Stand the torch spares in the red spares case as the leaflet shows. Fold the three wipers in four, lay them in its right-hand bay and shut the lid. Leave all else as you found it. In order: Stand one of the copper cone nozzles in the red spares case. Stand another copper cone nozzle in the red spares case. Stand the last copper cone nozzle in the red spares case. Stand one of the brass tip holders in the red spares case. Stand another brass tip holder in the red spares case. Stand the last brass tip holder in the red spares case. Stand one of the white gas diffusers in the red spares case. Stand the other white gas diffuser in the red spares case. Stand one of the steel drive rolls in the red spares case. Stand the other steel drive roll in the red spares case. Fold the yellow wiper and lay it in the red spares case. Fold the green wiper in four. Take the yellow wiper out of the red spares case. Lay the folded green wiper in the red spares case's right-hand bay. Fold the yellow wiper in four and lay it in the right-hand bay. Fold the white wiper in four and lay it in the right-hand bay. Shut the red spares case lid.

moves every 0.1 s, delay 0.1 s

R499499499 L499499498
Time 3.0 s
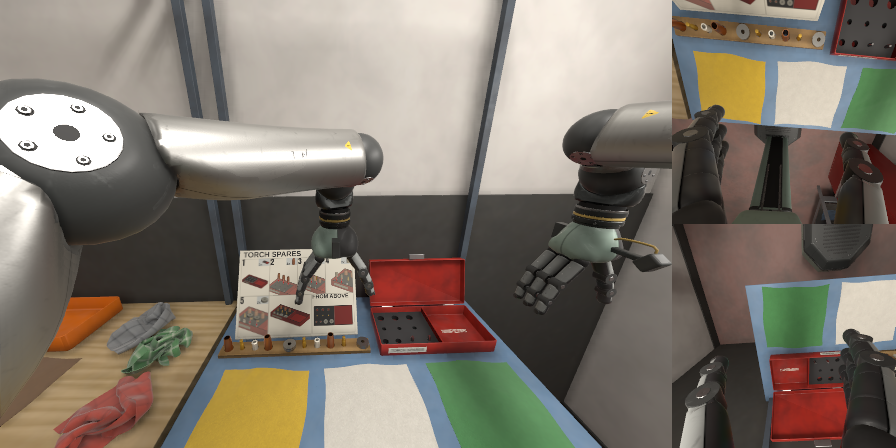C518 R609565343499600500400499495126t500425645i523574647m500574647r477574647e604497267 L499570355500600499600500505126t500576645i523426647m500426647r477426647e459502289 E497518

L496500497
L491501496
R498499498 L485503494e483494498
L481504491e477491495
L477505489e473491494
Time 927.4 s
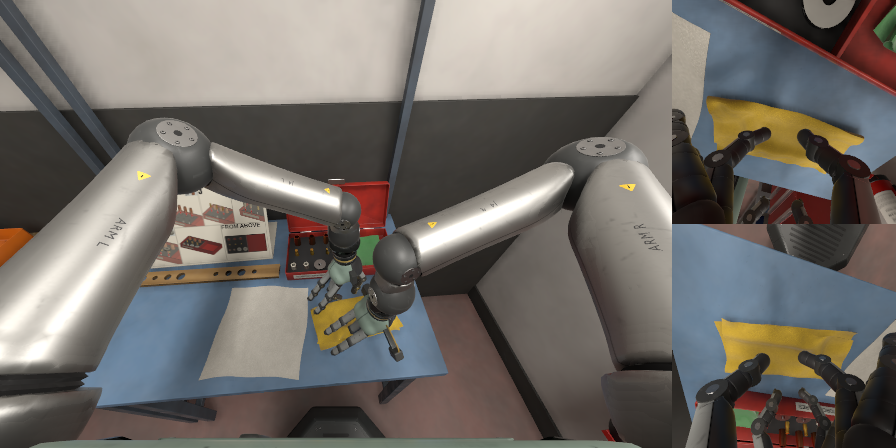C545 R519646307494599514408500461031t500475645i523603629m500524646r477601631e585543318 L508653332506599485592500539029t500525645i523397629m500477646r477400631e447539320 E500545

R494500499501508500500 L503504498499508500500
R495500499501506500500 L503504498500507500500
R497499500501505500500 L503502499500505499500
R498499499501504501500 L502502499500503500500
R497500499501503501500 L501501499500503500500
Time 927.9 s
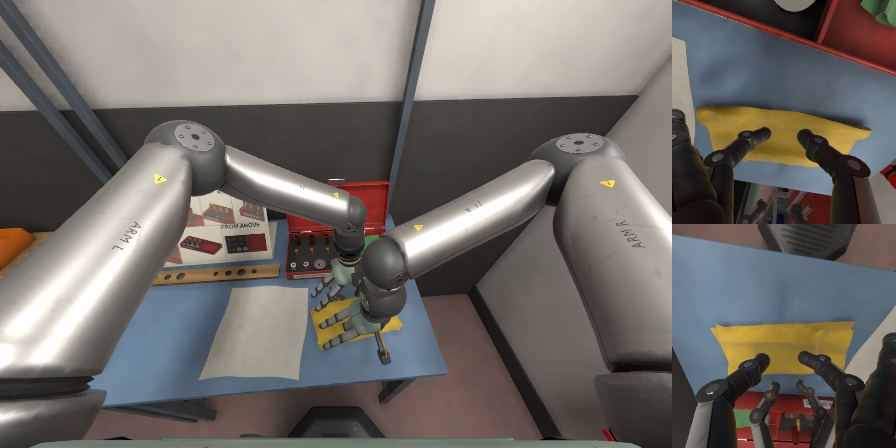C545 R517646308496599516404500473031t500475645i523603629m500524646r477601631e581543319 L510656332505598483596500528029t500525645i523397629m500477646r477400631e451540320 E500545

hold
R499499499
hold
hold
L500502499
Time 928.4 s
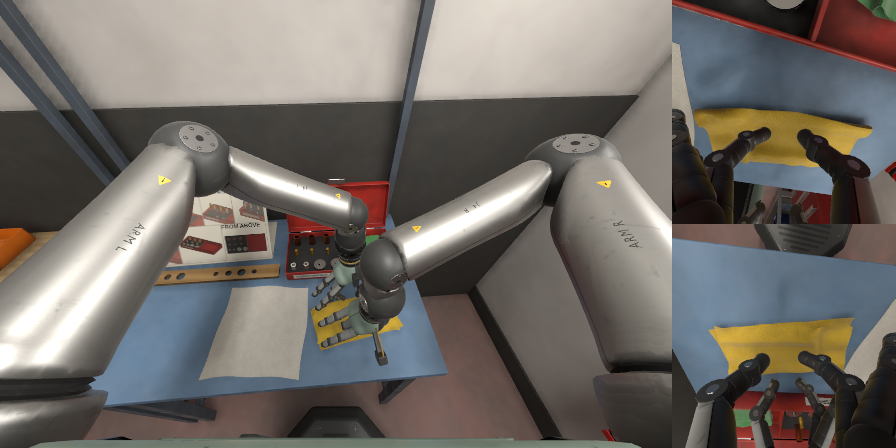C545 R517646308495598517403500475031t500475645i523603629m500524646r477601631e580543320 L511656332504598483597500526029t500525645i523397629m500477646r477400631e451540320 E500545

L500505499
L500507499
L500508499
L500509499
L500508499
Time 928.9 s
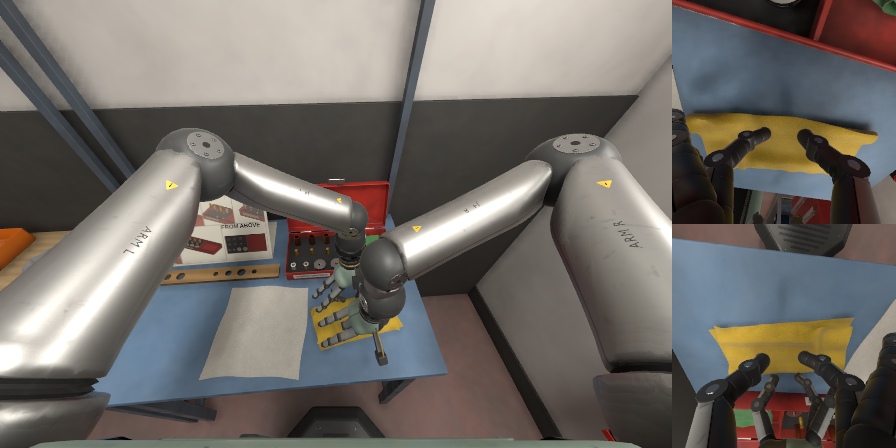C545 R517646308495598517403500475031t500475645i523603629m500524646r477601631e580543320 L511660332504598483597500526029t500525645i523397629m500477646r477400631e452543321 E500545

L500507499
L500505499
hold
L499500499
hold
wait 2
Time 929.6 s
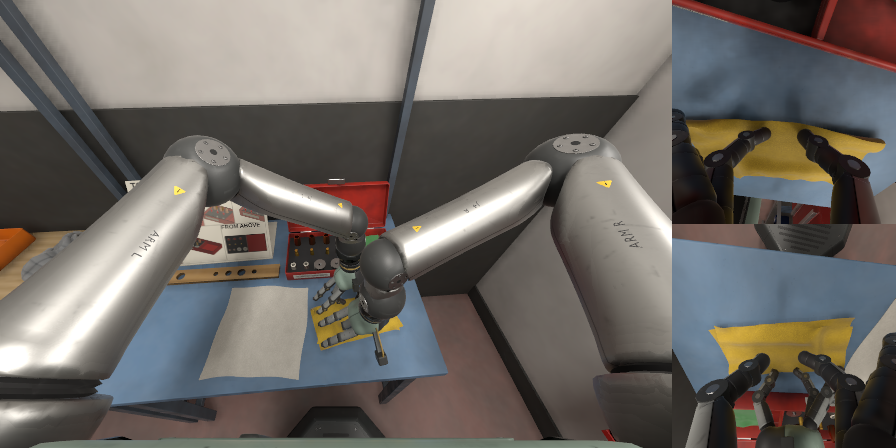C545 R517646308495598517403500475031t500475645i523603629m500524646r477601631e580543320 L511663332504598483597500526029t500525645i523397629m500477646r477400631e453545321 E500545

L499501499
L499502499
L500502498
L500502498
L500503498
hold
Lm500500501
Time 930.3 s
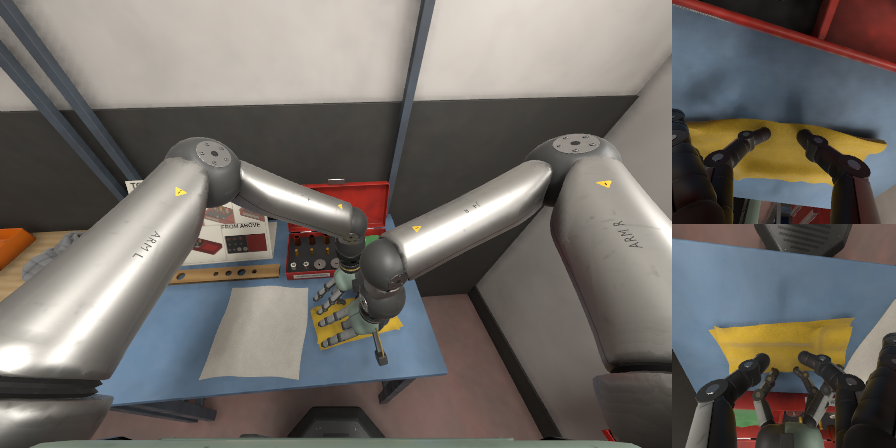C545 R517646308495598517403500475031t500475645i523603629m500524646r477601631e580544320 L511663332505599484597500526029t500524645i523397629m500477646r477400631e453546321 E500545

Lt500502501
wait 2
Lt500498500m500502500r500498498
L499502498t500496500m500504500
hold
Lt500496500m500504500
Lt500496500m500504500
Lt500496500m500504500
Lt500496500m500504500
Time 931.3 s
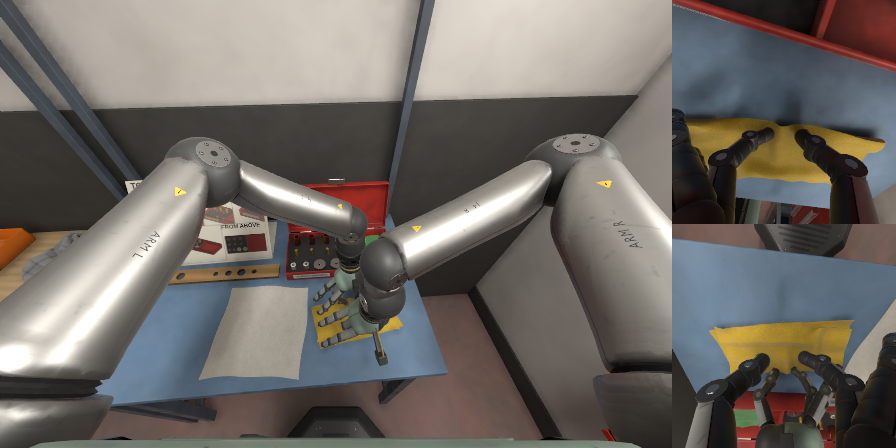C545 R517646308495598517403500475031t500475645i523603629m500524646r477601631e580544320 L511663332505599484597499526021t500521645i523397629m500482646r477400632e453546321 E500545

Lt500496500m500504500
Lt500495500m500504500
Lm500504500
Lt500495500m500504500
Lt500495500m500504500
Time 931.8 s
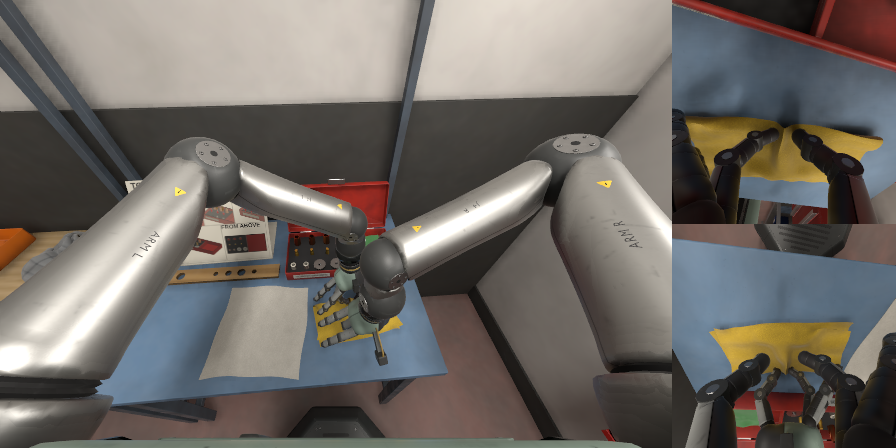C545 R517646308495598517403500475031t500475645i523603629m500524646r477601631e580544320 L511663332505599484597499526012t500517645i523397629m500488646r477400632e452546321 E500545

Lt500495500m500504500
Lt500495500m500504500
Lt500495500m500504500
Lt500495500m500504500
Lt500495500m500504500
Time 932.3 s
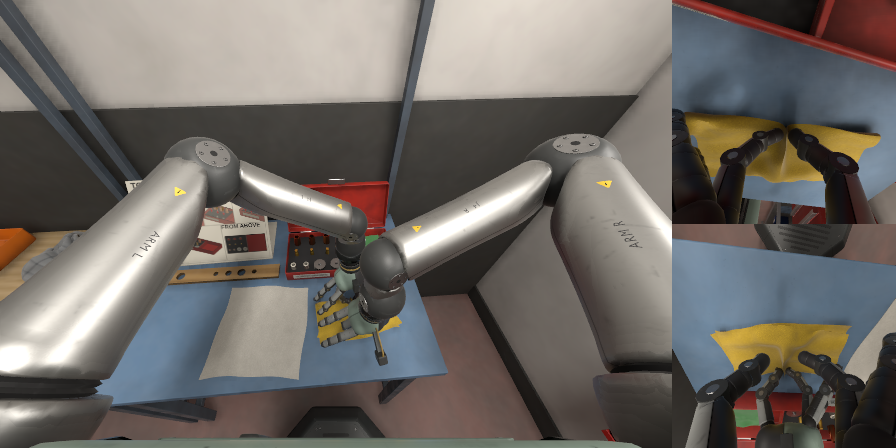C545 R517646308495598517403500475031t500475645i523603629m500524646r477601631e580544320 L511663332505599484597499526002t500513645i523397629m500493646r477400632e452546321 E500545

Lt500494500m500505500
hold
Lt500493499m500506499
L497503498t500494497i500501501m500507497
Lt500488495i500505504m500515493r500500499
L498502498t500484492i500506505m500522488r500503503
Lt500483492i500506505m500522488r500506505
Li500506505r500506504
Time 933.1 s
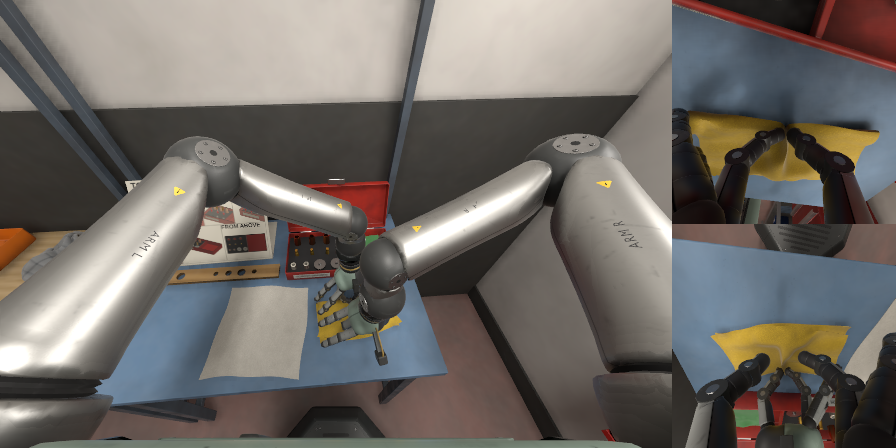C545 R517646308495598517403500475031t500475645i523603629m500524646r477601631e580544320 L511663332505599484597499526000t500512646i523401632m500494647r477403634e453545321 E500545

Li500506505r500506504
L498502499i500507505
Li500507504r500507504
L498503498i500506504r500507504
Li500507504r500507504
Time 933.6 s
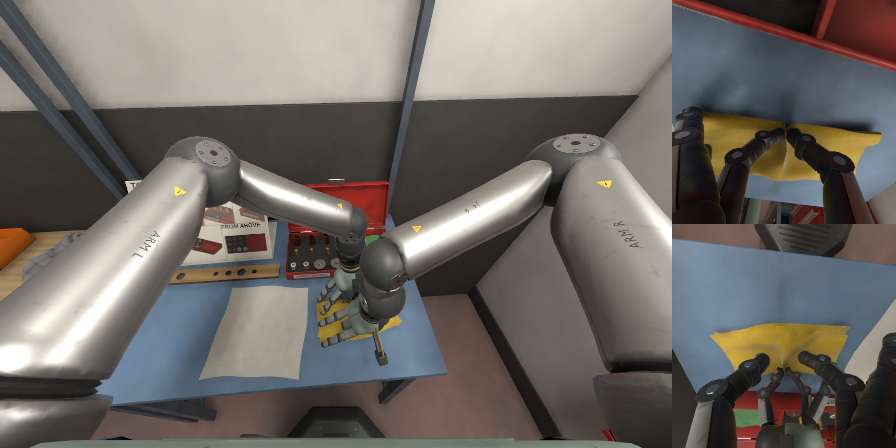C545 R517646308495598517403500475031t500475645i523603629m500524646r477601631e580543320 L511663332505599483597499526000t500511646i523411639m500494647r477412640e453545321 E500545

Li500507504r500506503
L499502499i500505503r500505502
Li500504502r500504502
Li500503501r500504502
Li500502501
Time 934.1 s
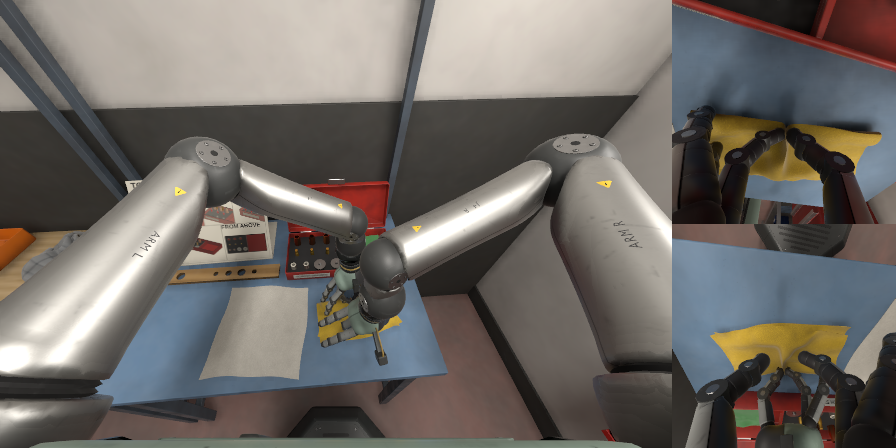C545 R517646308495598517403500475031t500475645i523603629m500524646r477601631e580544320 L511663332505598483597500526000t500511646i523420644m500494647r477421645e453545321 E500545

Li500502501
Li500503501
Li500502501
hold
L499499499500500500500
L499500499t500485494i500501500m500520490
Lt500486494m500519491
L499499499t500489496m500514494
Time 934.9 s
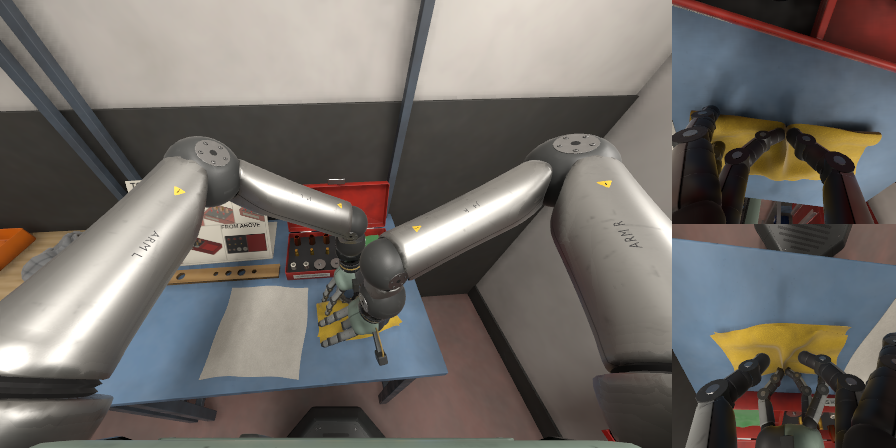C545 R517646308495598517403500475031t500475645i523603629m500524646r477601631e580543320 L511663332505598483597500526000t500511646i523423645m500494647r477422645e453545321 E500545

L498498500
L498495501t500488495m500515493
L499493501t500491497i500499500m500511496
L499493502500500501500t500493497i500495498m500509496r500496498
L498494502i500493497r500494497
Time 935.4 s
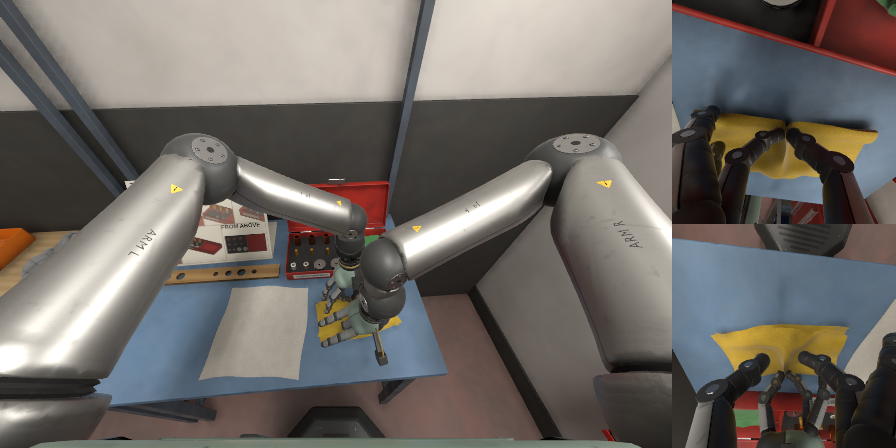C545 R517646308495598517403500475031t500475645i523603629m500524646r477601631e580543320 L511661333504599483597500526000t500511646i523421645m500494648r477422645e453544321 E500545

L498494503i500493496r500493496
L498494504i500495497r500494497
L498495505i500496498r500495497
L498495505
L498496505i500498499
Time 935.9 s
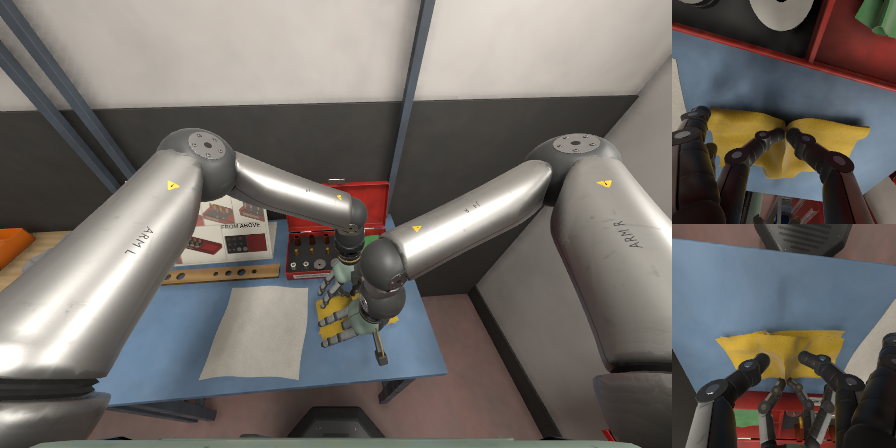C545 R517646308495598517403500475031t500475645i523603629m500524646r477601631e580543320 L510658336504599483597501526000t500511646i523413641m500494648r477413641e452542320 E500545

L498496505
L498496504
L498496505r500499500
L498496505
L498496503
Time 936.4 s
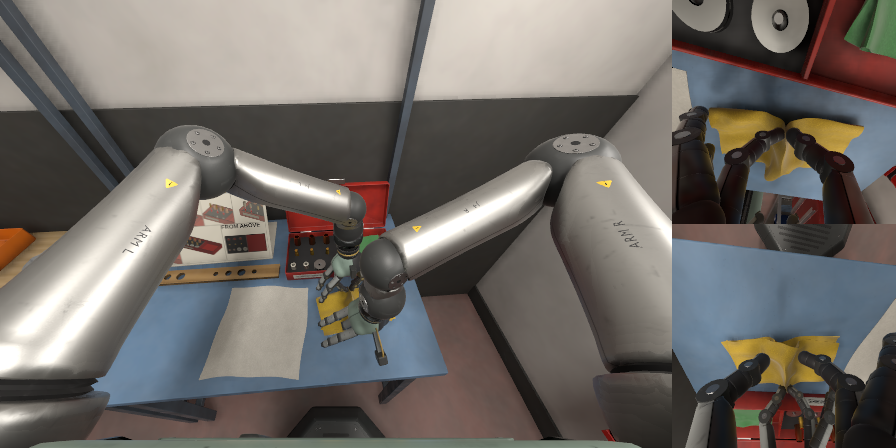C545 R517646308495598517403500475031t500475645i523603629m500524646r477601631e580543320 L509656339504599483597500526000t500511646i523412640m500494648r477411640e452541320 E500545

L499497502
L499498501
L499498500r500499499
hold
Lr500500499
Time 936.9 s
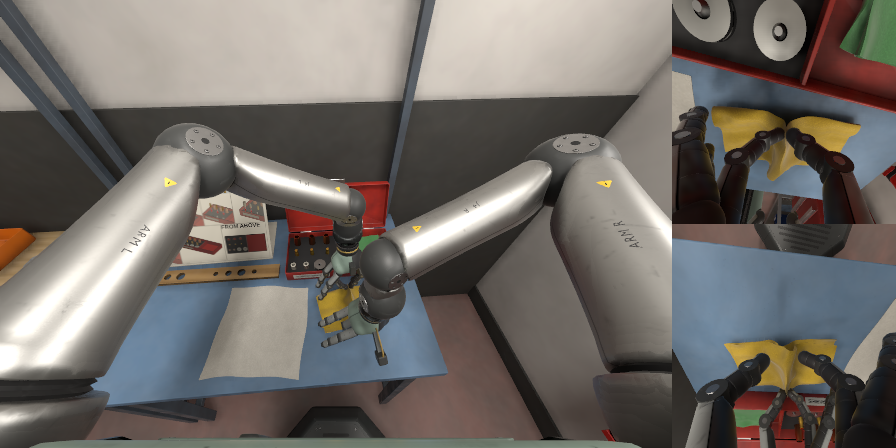C545 R517646308495598517403500475031t500475645i523603629m500524646r477601631e580543320 L509656340504598483597501526000t500511646i523412640m500494648r477411639e452541320 E500545

Lr500501500
Rt500499500m500501500
R499500500t500495500m500504500
R499501501t500493500m500507500
R499502504
R498503506
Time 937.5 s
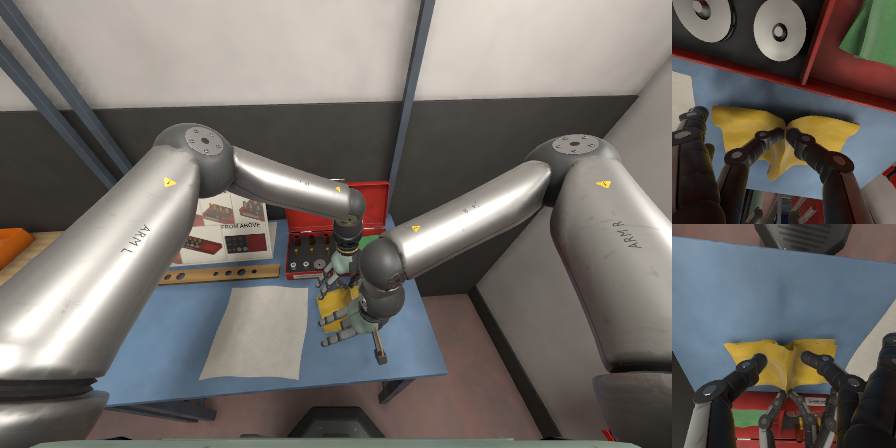C545 R517647309495598517403500475042t500470645i523603629m500529647r477601631e581544320 L509656340504599483597501526000t500511646i523412640m500494648r477412640e452541320 E500545

R498504508
R498505510500500499500
R498505510
R497505511
R497506510
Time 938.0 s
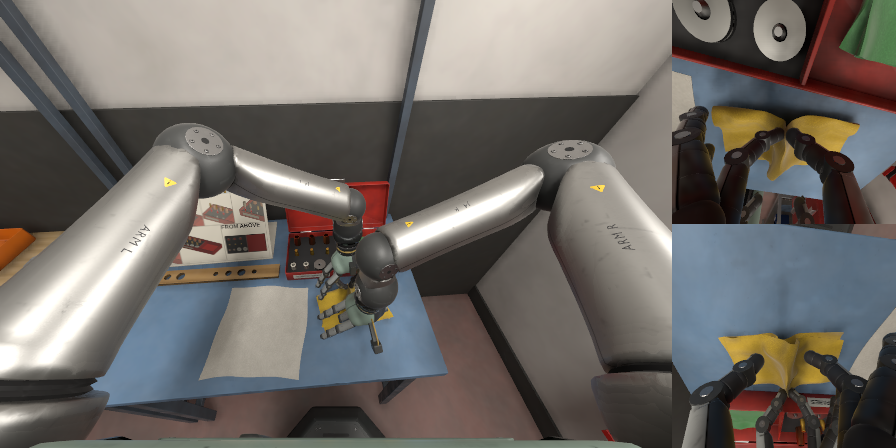C545 R516650315496599517403501475045t500468645i523603629m500531647r477601631e581546320 L509656340504599483597501526000t500511646i523412640m500494648r477412640e452541320 E500545

R497508509
R498510507
R498511506
R499511504
R499512502
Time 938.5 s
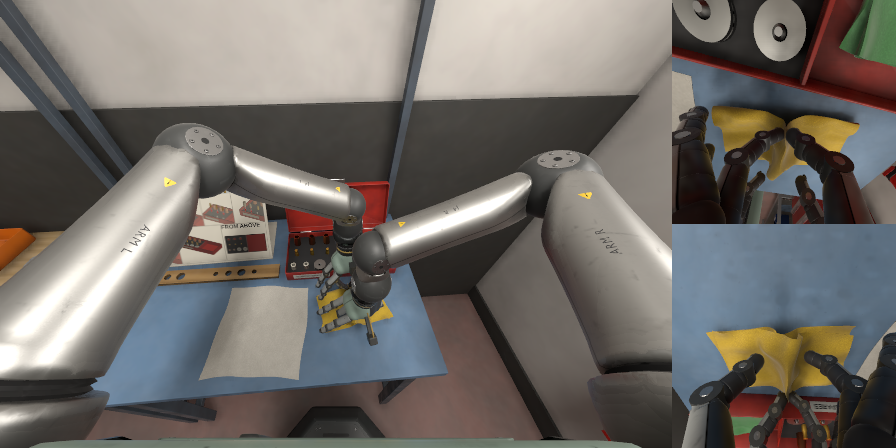C545 R515656319496599517403501475045t500468645i523603629m500531647r477601631e580551320 L509656340504599483597501526000t500511646i523412640m500494648r477412640e452541320 E500545

R499511501
R499509500
R499507499
R499505500
R499503500
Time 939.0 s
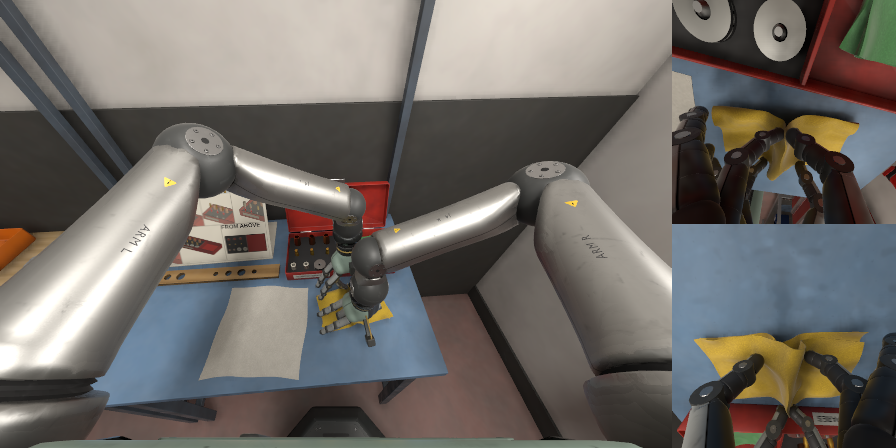C545 R514661320496599517403500475045t500468645i523603629m500531647r477601631e580554320 L509656340504599483597501526000t500511646i523412640m500493648r477412640e452541320 E500545

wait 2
Rr500502498
Rt500503500m500496500
Rt500504500m500495500
Rr500502498
Rt500504500m500495500
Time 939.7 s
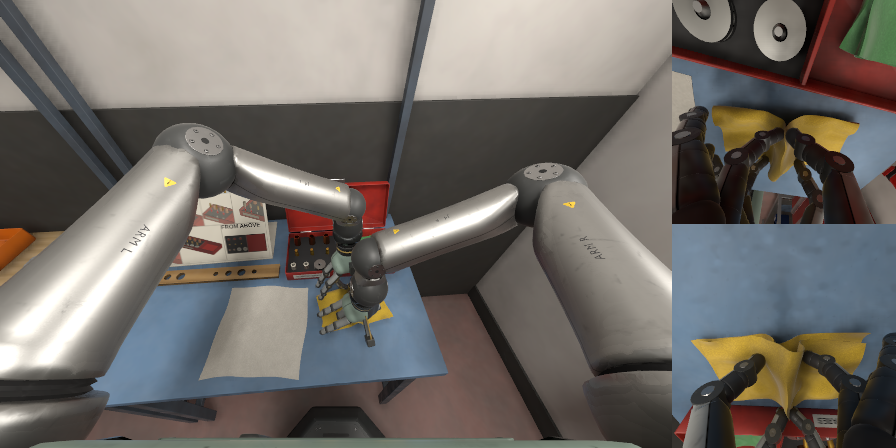C545 R514661320496598517403500475039t500470645i523603629m500527646r477601631e580555320 L509656340504599483597501526000t500511646i523412640m500493648r477412640e452541320 E500545

Rt500504500m500495500
Rt500504500m500495500
Rt500504500m500495500
Rt500504500m500495500
Rt500504500m500495500
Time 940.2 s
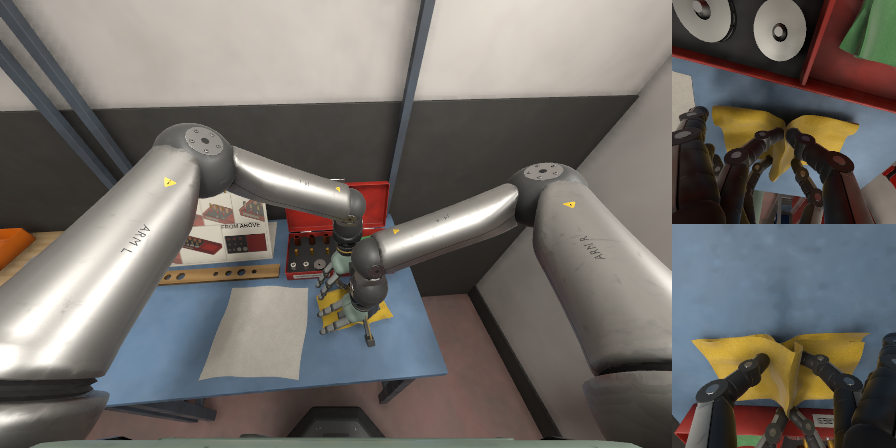C545 R514661320496598517403500475027t500475645i523603629m500520647r477600631e580555320 L509656340504599483597501526000t500511646i523412640m500493648r477412640e452541320 E500545

Rt500504500m500495500
Rt500504500m500495500
Rt500504500m500495500
Rt500504500m500495500
Rt500504500m500495500
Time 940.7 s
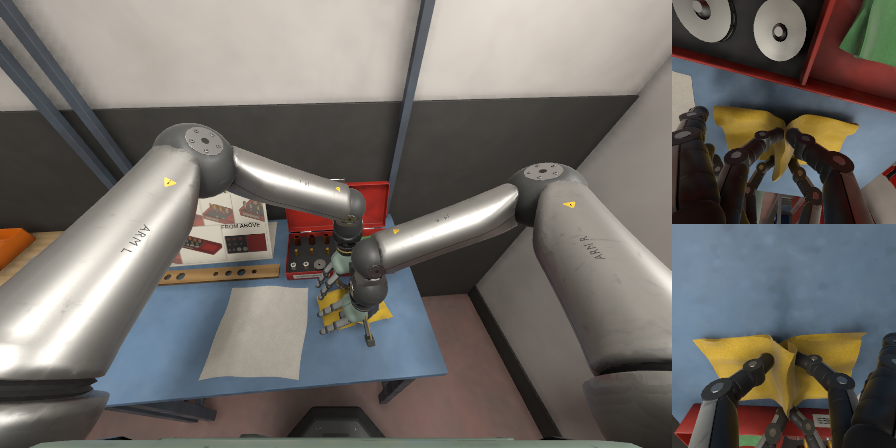C545 R514661320496598517403500475015t500481645i523603629m500514647r477600631e580555320 L509656340504599483597501526000t500511646i523412640m500493648r477412640e452541320 E500545

Rt500504500m500495500
Rt500504500m500495500
Rt500504500m500495500
Rt500504500m500495500
Rt500504501m500495500
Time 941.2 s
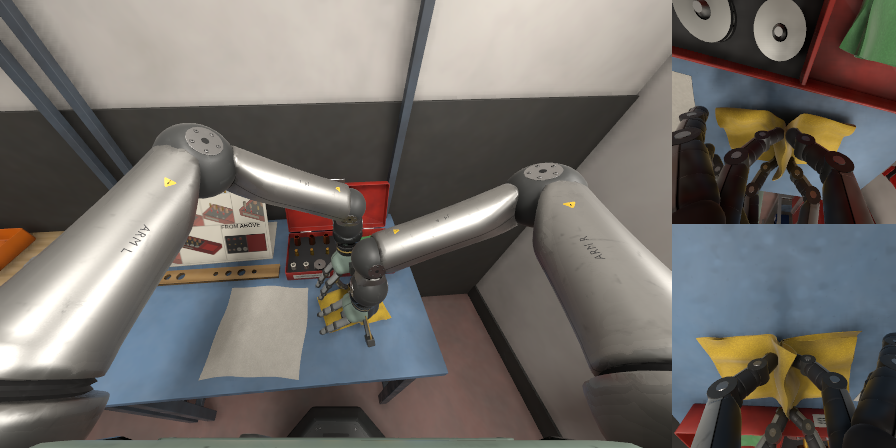C545 R514661320496598517403500475004t500486645i523603629m500507647r477600631e580555320 L509656340504599483597501526000t500511646i523412640m500493648r477412640e452541320 E500545

Rt500504501m500494500
Rt500505500m500494499
Rt500506499m500494499
Rt500505499
Rt500506498i500499501m500491496r500502498
Rt500509496i500494505m500485493r500499500
Rt500512495m500481491r500496504
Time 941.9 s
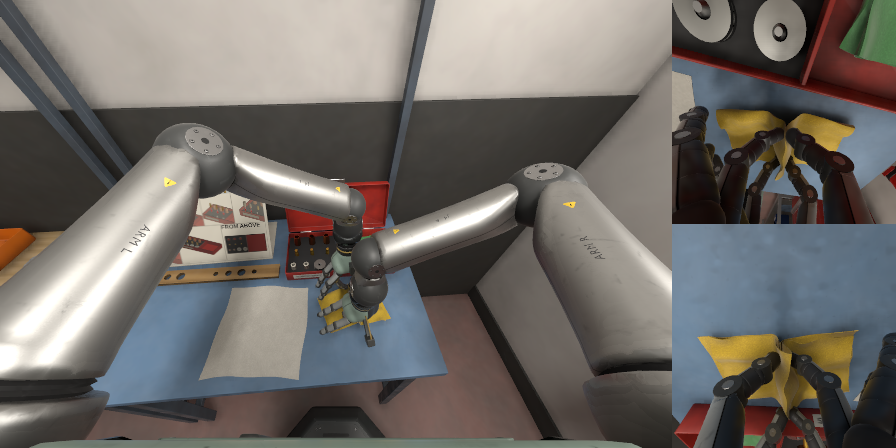C545 R514661320496598517403500475001t500487646i523603629m500506649r477600632e580555320 L509656340504599483597501526000t500511646i523412640m500493648r477412640e452541320 E500545

Ri500494505m500482491r500494505
Ri500494505r500494504
Ri500494505r500494504
Ri500493505r500495503
Ri500493505r500494504
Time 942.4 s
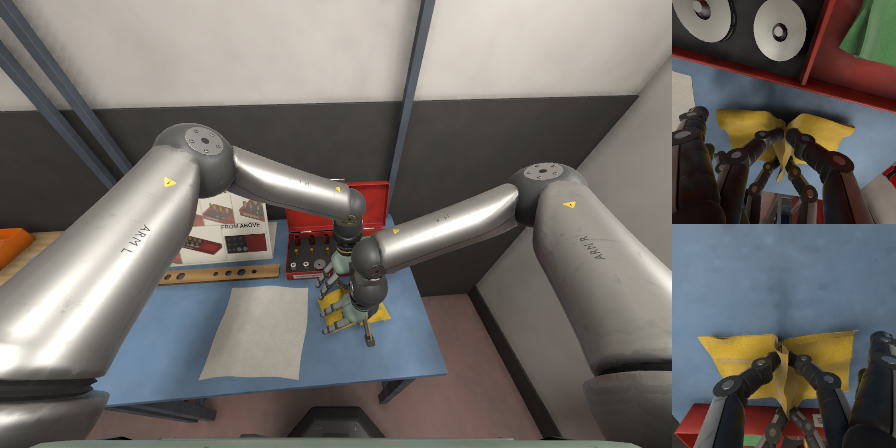C545 R514661320496598517403500475000t500488646i523594637m500505648r477591638e580555320 L509656340504599483597501526000t500511646i523412640m500493648r477412640e452541320 E500545

Ri500496503r500493504
Ri500496503
Ri500498501
Ri500499500r500496502
Ri500501499r500496502
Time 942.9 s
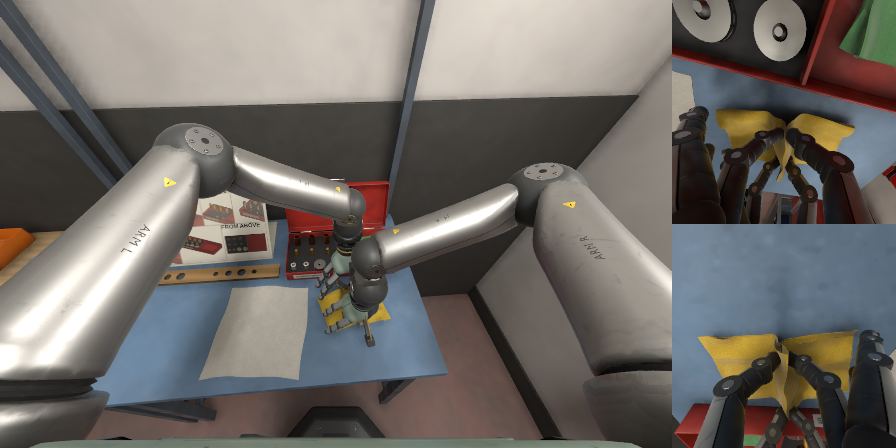C545 R514661320496598517403500475000t500488646i523586642m500505648r477583643e580555320 L509656340504599483597501526000t500511646i523412640m500493648r477412640e452541320 E500545

hold
Rr500497501
hold
Rr500498501
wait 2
R500498499 L499498499
R500496499 L499497499
R500494499 L500495499
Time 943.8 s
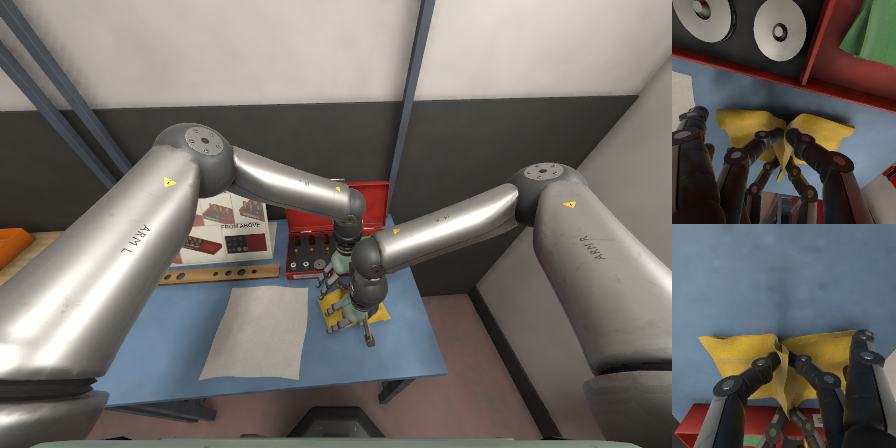C545 R514661320496598517403500475000t500488646i523584643m500505648r477578645e580554320 L509655340504599483597501526000t500511646i523412640m500493648r477412640e452540320 E500545

R499492499e499492500 L500494499
R499491499 L499493499
R499490499 L499493499
R500490499 L499492499
R500491499 L500492499499500499500
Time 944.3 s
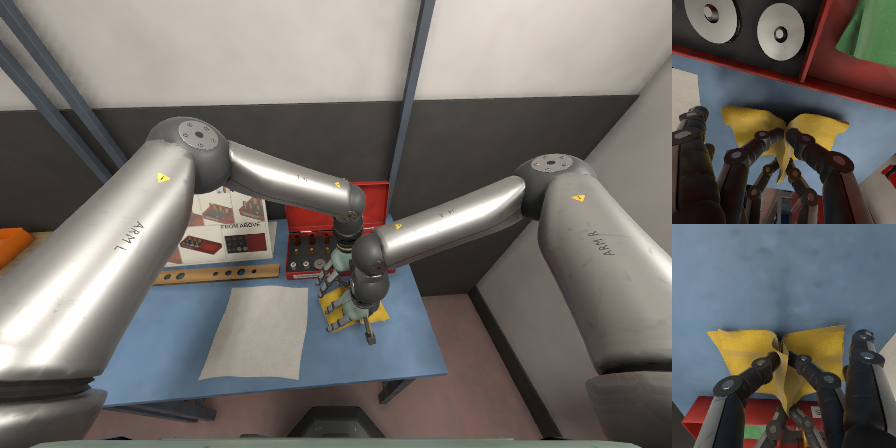C545 R514656320496598517403500475000t500488646i523584643m500505648r477578645e580550320 L509652340504599483597501526000t500511646i523412640m500493648r477412640e451538320 E500545

R499491499 L500492499
R499490499 L500493499
R499491499 L499493499
R500492499 L499493499
R500493499 L500495499
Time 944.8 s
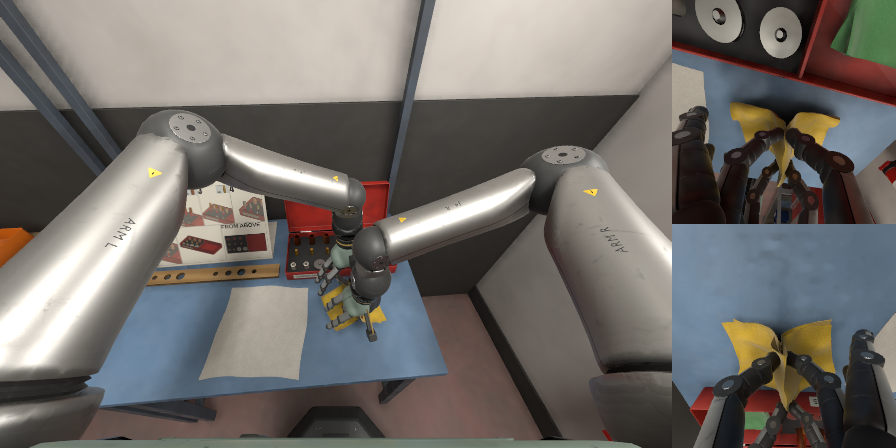C545 R514652320496598517403500475000t500488646i523584643m500505648r477578645e581547320 L509648340505598482597500526000t500511646i523412640m500493648r477412640e450536319 E500545

R500495499 L500496499
hold
R499499499
hold
R499499499
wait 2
